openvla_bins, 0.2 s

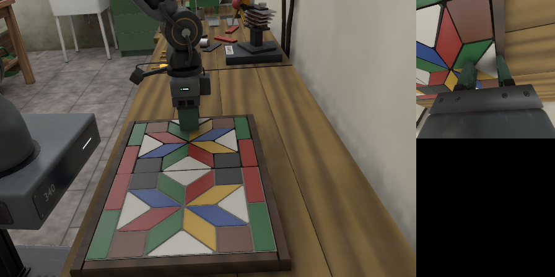R -39 -41 756, 6 86 50, -1 -50 87, 40. Camera 365, -6 -86 -50

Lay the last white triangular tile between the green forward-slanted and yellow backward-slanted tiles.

128 128 128 128 128 128 150
